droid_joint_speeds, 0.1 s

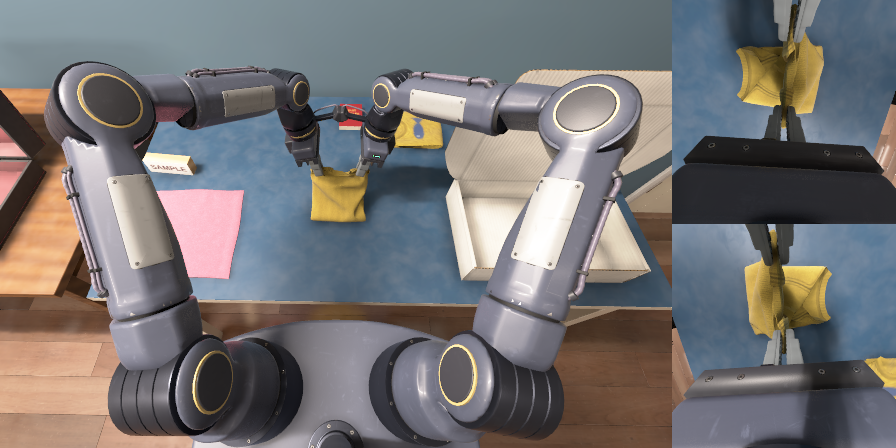R joints 9 55 35 80 -40 62 -51, 541 -62 127, -4 22 -97, 100 -1 -4, 6. L joints 1 54 25 78 -31 59 -57, 542 43 127, -4 -23 -97, -100 1 4, 7. Torso joints 519. Base. Head 0 60. Camera 41 0 736, 49 0 -87, 0 -100 0

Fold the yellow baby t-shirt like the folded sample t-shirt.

[-0.06, 0.30, -0.05, -0.48, 0.00, 0.16, -0.20, 0.93, -0.02, 0.29, -0.02, -0.47, 0.01, 0.19, -0.17, 0.93, 0.001, 0.000, 0.000, 0.00, 0.00, 0.00]
